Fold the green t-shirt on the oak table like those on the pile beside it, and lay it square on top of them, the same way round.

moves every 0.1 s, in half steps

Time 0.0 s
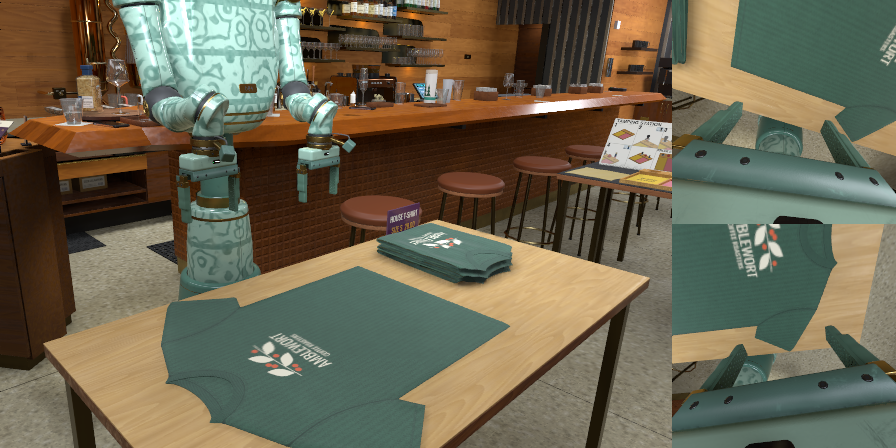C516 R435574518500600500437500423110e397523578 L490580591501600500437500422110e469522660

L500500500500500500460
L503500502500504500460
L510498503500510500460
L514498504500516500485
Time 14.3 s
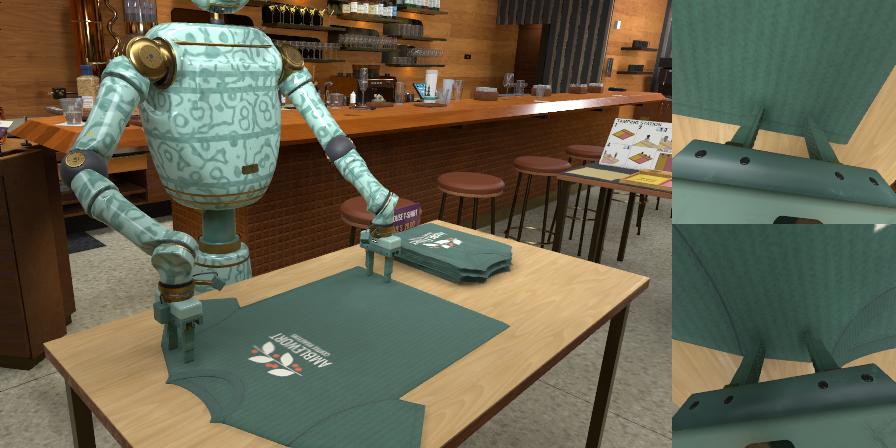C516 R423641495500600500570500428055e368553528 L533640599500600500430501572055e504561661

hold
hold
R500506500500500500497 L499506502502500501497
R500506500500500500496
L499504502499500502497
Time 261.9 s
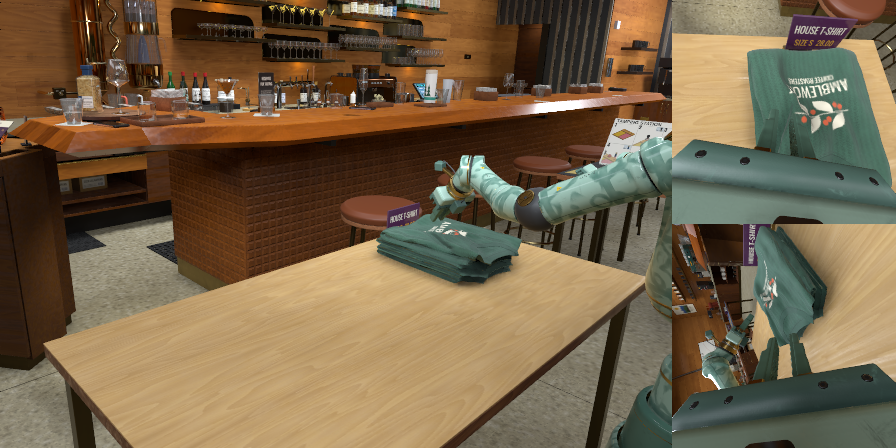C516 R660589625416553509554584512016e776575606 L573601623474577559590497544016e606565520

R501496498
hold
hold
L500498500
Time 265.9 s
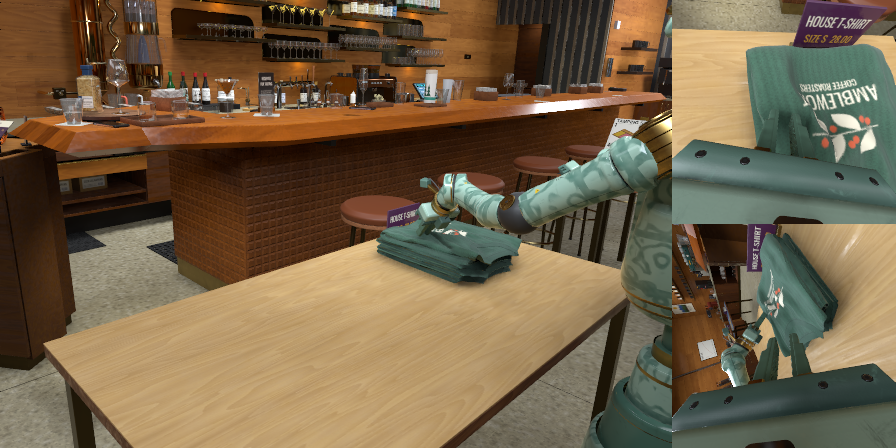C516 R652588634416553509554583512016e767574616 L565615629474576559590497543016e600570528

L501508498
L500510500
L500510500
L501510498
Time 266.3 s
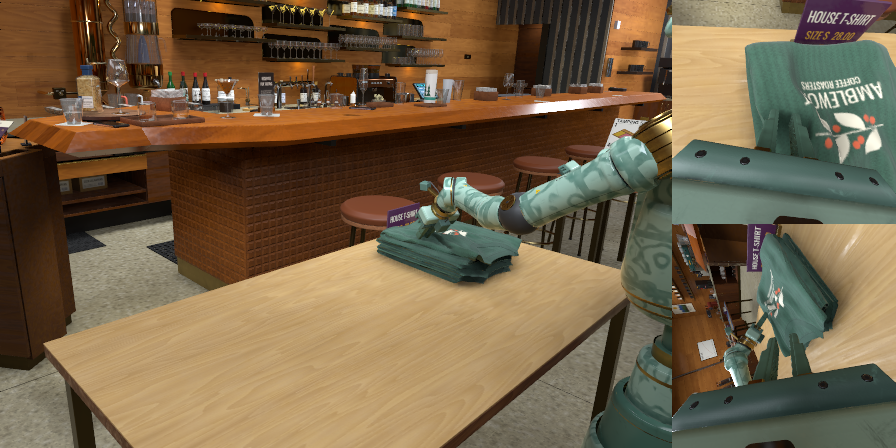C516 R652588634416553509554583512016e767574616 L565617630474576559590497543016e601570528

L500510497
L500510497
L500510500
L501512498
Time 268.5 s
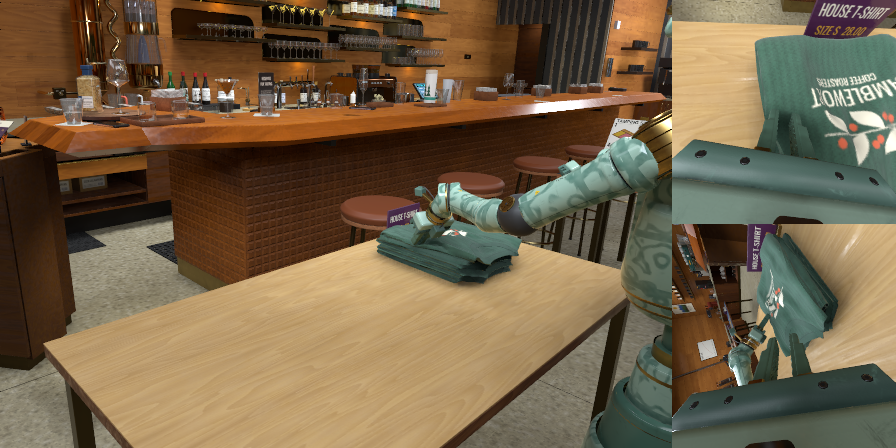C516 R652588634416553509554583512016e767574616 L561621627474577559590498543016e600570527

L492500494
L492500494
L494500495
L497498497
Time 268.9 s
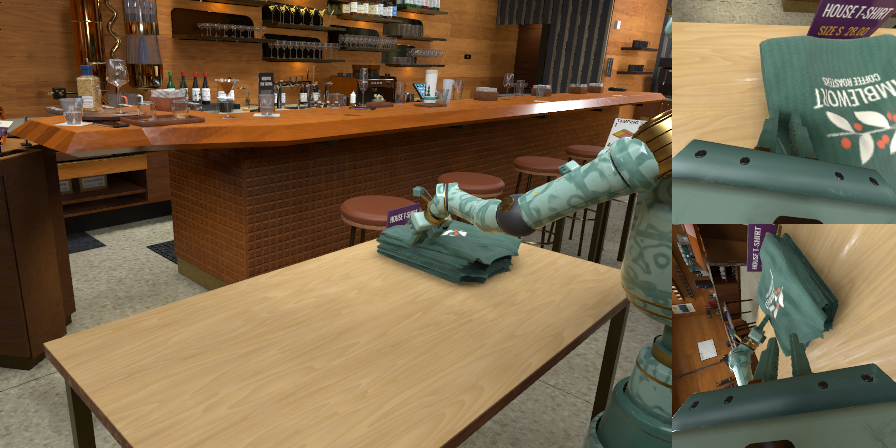C516 R652588634416553509554583512016e767574616 L560621626474577559590498543016e599570526

hold
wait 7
L498490499
L498480499
L500470497
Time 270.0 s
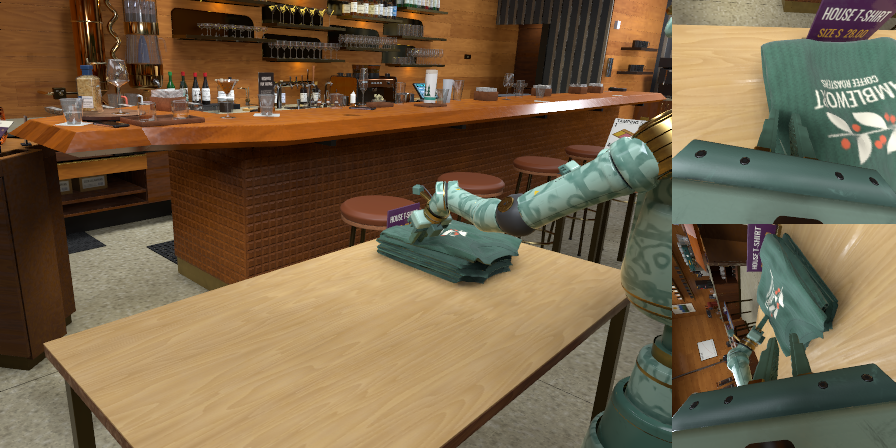C516 R652588634416553509554583512016e767574616 L560619626474577559590498543016e598570526

L501464498
L503460497501500498500
L501458496
L502458491
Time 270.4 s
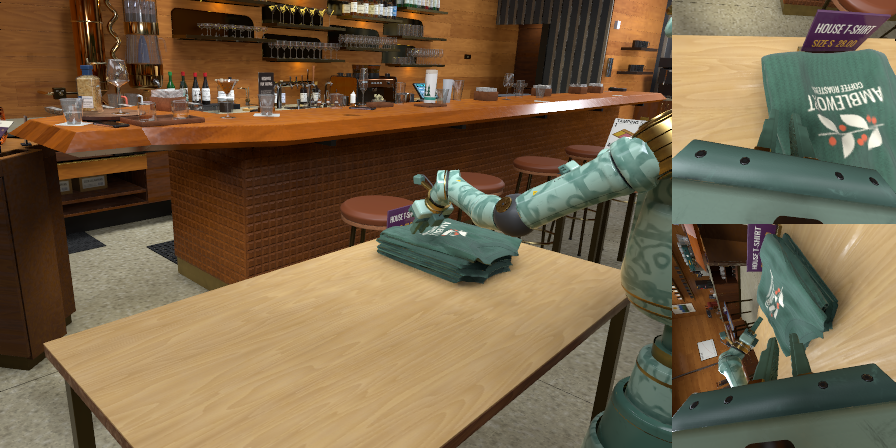C516 R652588634416553509554583512016e767574616 L560611625474577559590497543016e596570524

L506456489502500501500
L511458483
L516460477503498500500
L519462474503500500500
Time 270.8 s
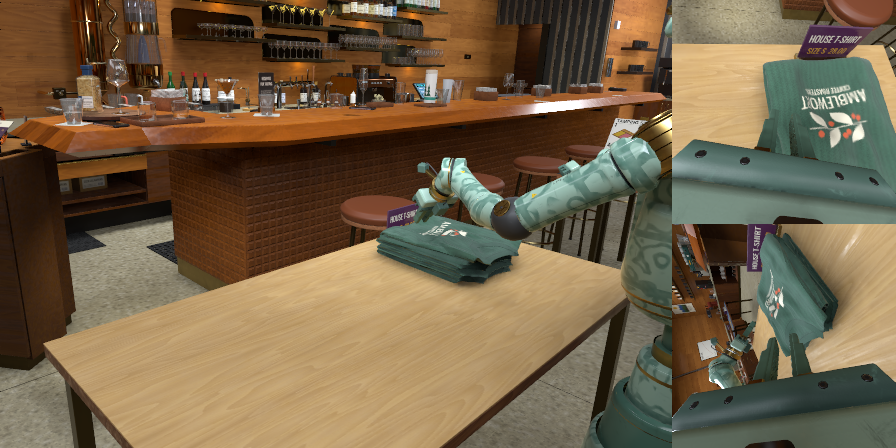C516 R652588634416553509554583512016e767574616 L562602622474576560590497543016e594571519

L520466472502500501500
L521472474
L520476472
L517480475503500500500
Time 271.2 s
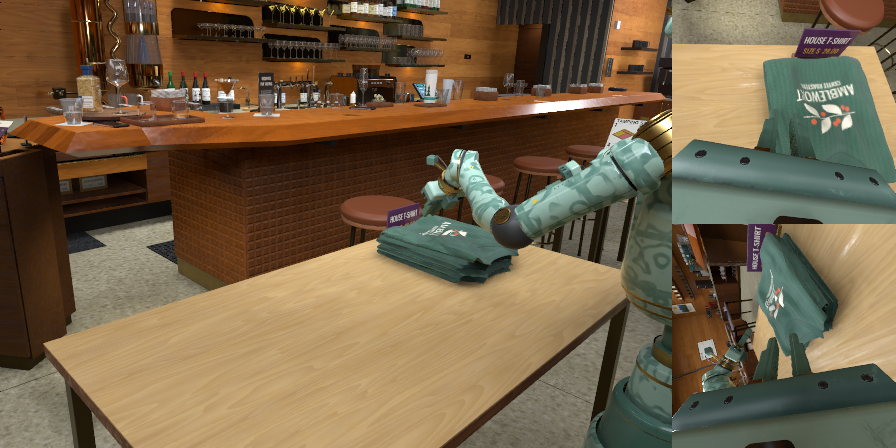C516 R652588634416553509554583512016e767574616 L567595616473575561590498543016e593574514

L514486480e491504480
L509492489
hold
hold
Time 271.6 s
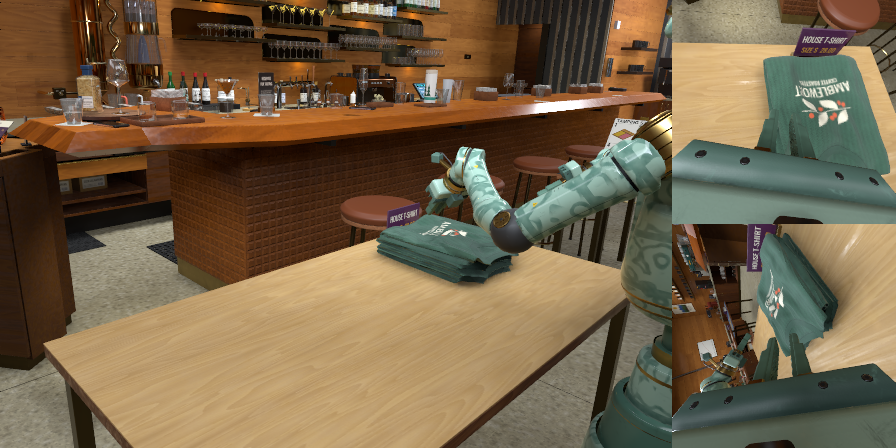C516 R652588634416553509554583512016e767574616 L568594613473574561590497543016e592574511

hold
R506496499500500500540 L503496490500500500540
R511494499500500500540 L506494477502500501540
R517494498500502500540 L508490465502500501540
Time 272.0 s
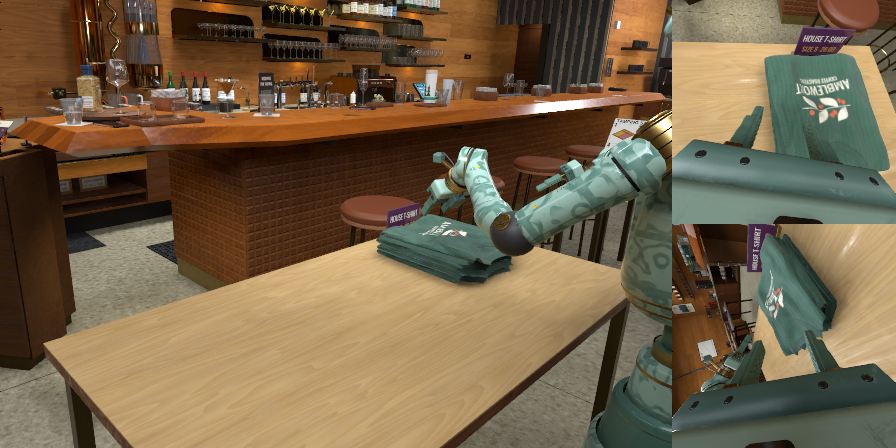C516 R653588634416553509554583512067e769573616 L569593610473574562590497543057e592575509

R518492497500502500540 L508490458502500501540
R521490499500502500540 L509488454502498501539
R523490500500502500514 L512488448502498501500
R525490497 L513486443502498501500
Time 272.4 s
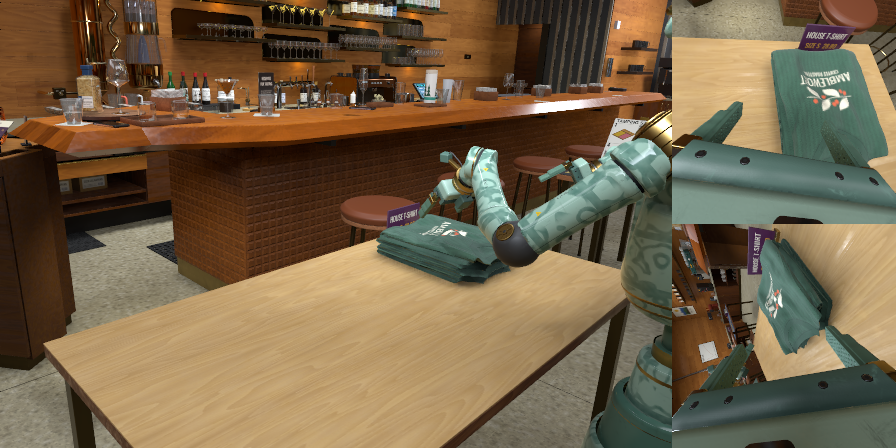C516 R658586634416553510554583511110e773570616 L572590600471573563590498544110e590578500

R527488499500502500500 L514486439503500503500
R528486500 L515484437504500501500
R530486498500502500500 L516484433504498501500
R531488500500504500500 L516484433
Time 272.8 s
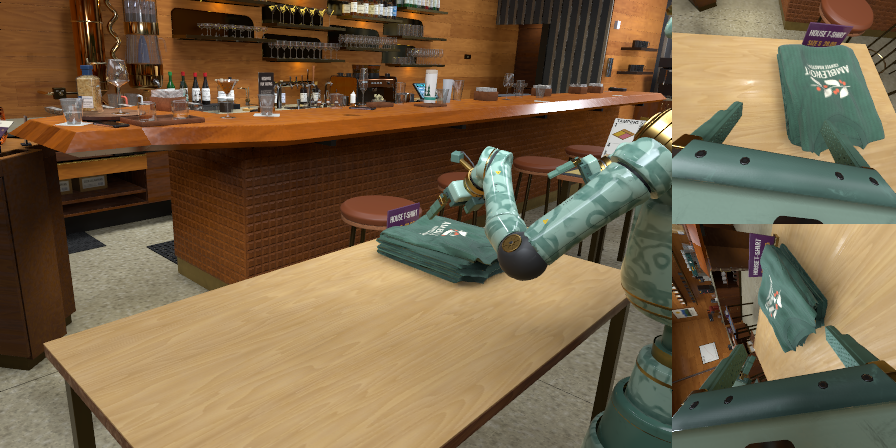C516 R664583633416553511554583510110e780564615 L575587586470570564590497544110e589579487

R531488500 L514484432502498501500
R528488500502502501500 L513484433502498501500
R527488499 L512486438503500503500
R527490499500502500500 L514486442503500503500
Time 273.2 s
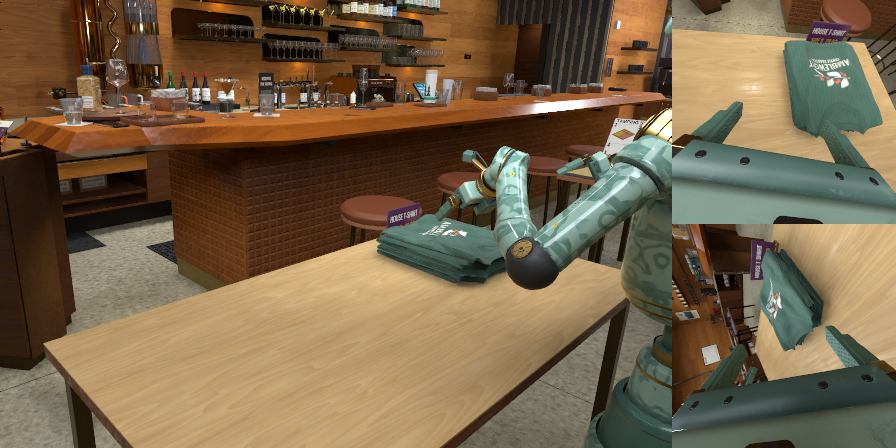C516 R670581633416553513554584509110e786558613 L578584572469569566589498545110e588577473

R526490500 L513486446
R523490500500502500500 L511488452503498500500
R518492500500502500500 L510490456
R516494500500502500500 L507492462
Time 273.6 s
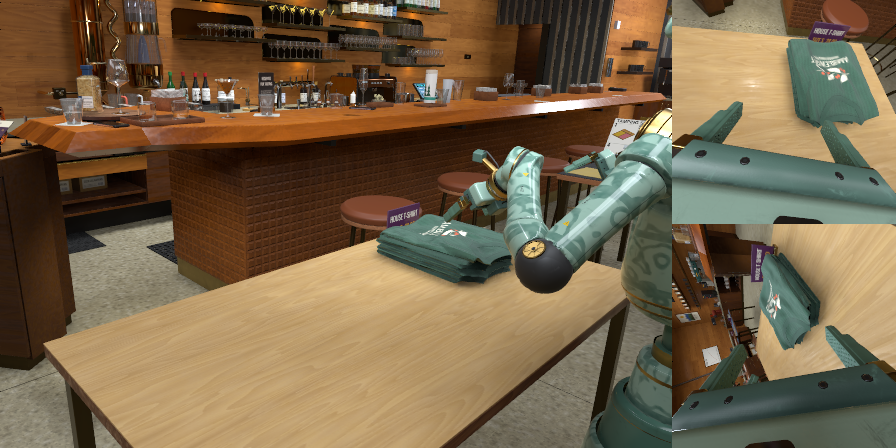C516 R675579633416553514554584509110e791555610 L580581562468567567589497546110e589574461

R513494500 L506494471502500501500
L503496484
R503498500
hold
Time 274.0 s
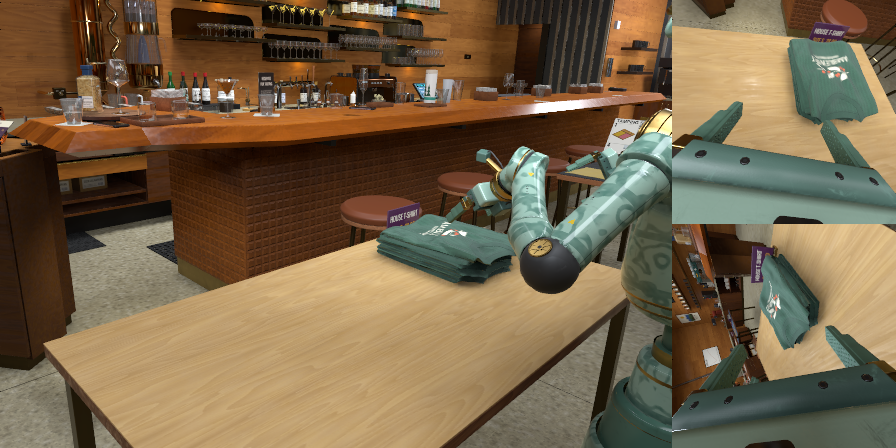C516 R676578633416553514554584508110e792555608 L581581559468567567589497546110e589572456

hold
hold
hold
R500500500
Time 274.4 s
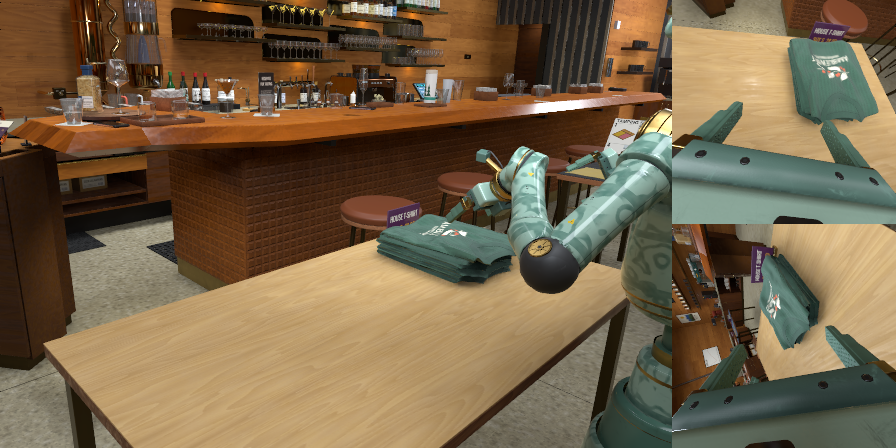C516 R676579633416553514554584508110e792555608 L581581559468567567589497546110e589572456

hold
hold
hold
hold
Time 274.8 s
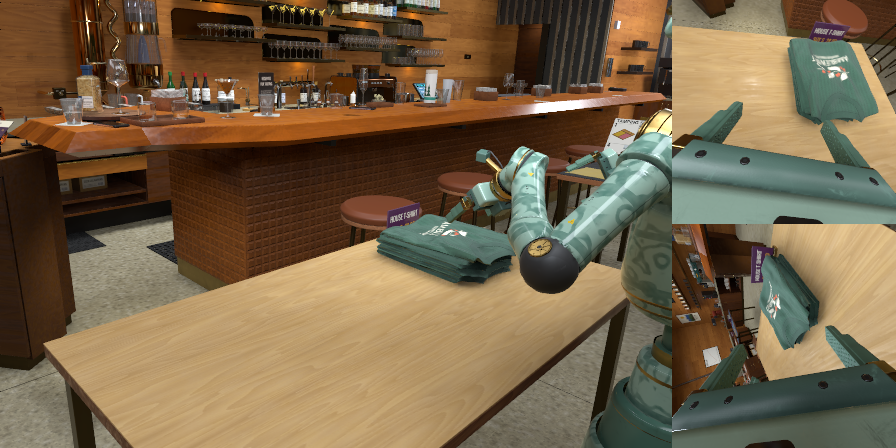C516 R676579633416553514554584508110e792555608 L581581559468567567589497546110e589572456

done
